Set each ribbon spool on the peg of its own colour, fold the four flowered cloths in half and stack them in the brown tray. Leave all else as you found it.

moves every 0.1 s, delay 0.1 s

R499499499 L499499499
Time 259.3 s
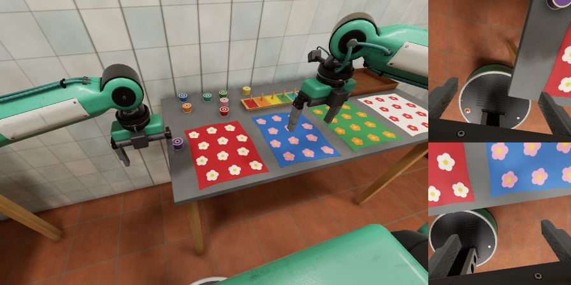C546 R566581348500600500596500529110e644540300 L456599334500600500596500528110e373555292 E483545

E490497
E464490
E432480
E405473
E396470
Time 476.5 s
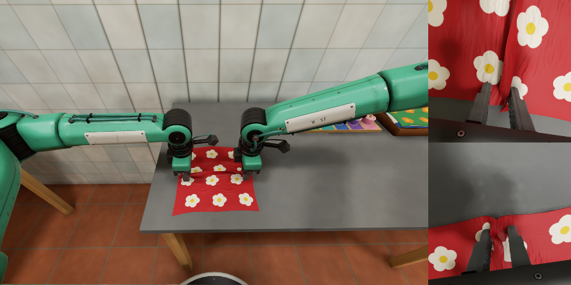C546 R525629338500600500504500400022e608535321 L477629337500600500503500400024e386570321 E500546

hold
R501503499500500500493 L500503499500500500490
hold
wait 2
R501503500500501500492 L499503499500500500493
R500503500500501500492 L499503499500500500493
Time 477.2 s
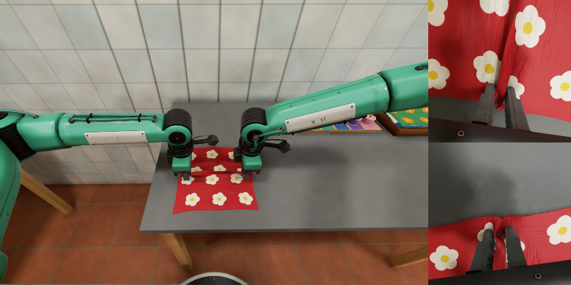C547 R525629338500600500503500400009e608535321 L478629337500600500503500400006e386569321 E500546

L499503499500500500495
R501503499
hold
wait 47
R501500499 L499500499
R501497499e499496500 L499497500e499495501
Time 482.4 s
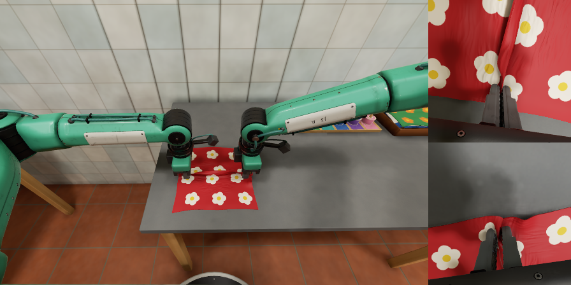C547 R525629337500600500503500400007e608535321 L477629337500600500503500400002e386569321 E500546

R501494499 L499493500
R500491498500500500495 L500490499
R500488498 L500488498
R500486499 L500486499
R500484500 L500484499
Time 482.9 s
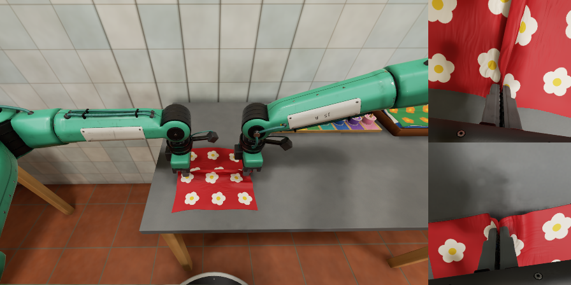C547 R525625337500600500503500400002e609532319 L477624337500600500503500400002e386566321 E500546

R500485500 L500484499
R500490499 L500490499
hold
hold
hold
hold
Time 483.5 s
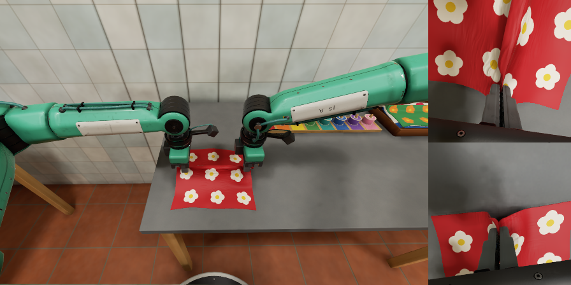C547 R525621337500600500503500400002e609530318 L477620337500600500503500400002e386564321 E500546

hold
R500500499
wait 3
R500505499 L500505499
R500511499 L500511499
R500514499 L500514499
R500513499 L500513499
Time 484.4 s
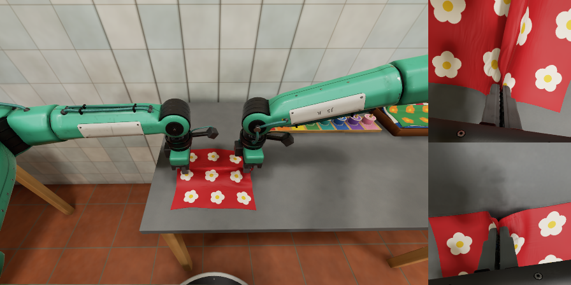C547 R525625337500600500503500400002e609532319 L477624337500600500503500400002e386566321 E500546

R501510499 L500510499
R501507499501500500540e497502502 L500506499500500500540
R500503499501500500540 L500503499500500500540
R500502499500500500540 L500502499500500500540
R500499499500500500531 L500500499500500500540
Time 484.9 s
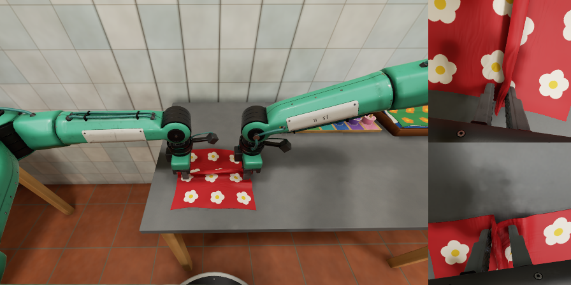C547 R525628337500600500503500400054e608533320 L477628337500600500503500400045e386568321 E500546

hold
R500499499
hold
hold
R500499499
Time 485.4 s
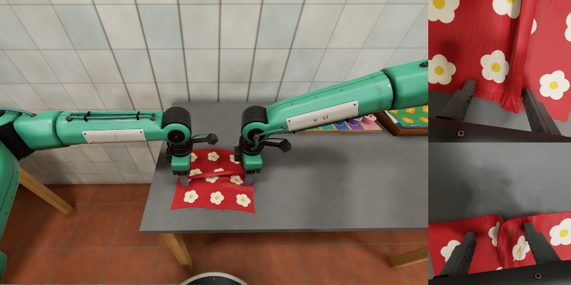C547 R525628337500600500503500400066e608533320 L477628337500600500503500400066e386568321 E500546

hold
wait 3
R500502498 L500502500
R500505497 L500504500
R500506498 L500505500
R500504499500500500510 L500504499500500500510
